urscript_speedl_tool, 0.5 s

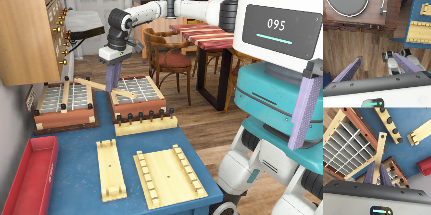R -190 387 896, -22 97 12, -51 -1 -86, 19. L 246 234 270, 0 100 0, -49 0 87, 128. Base. Camera 1263, 0 47 88, 100 0 0

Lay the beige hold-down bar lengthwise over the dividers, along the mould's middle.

speedl(in_tool([0.026, -0.212, 0.029, 0.31, 0.01, 1.22]), a=5) # right
rq_move(237) # right
speedl(in_tool([0.000, 0.000, 0.000, 0.00, 0.00, 0.00]), a=5) # left
rq_move(0) # left
set_base([0.000, 0.000, 0.000])
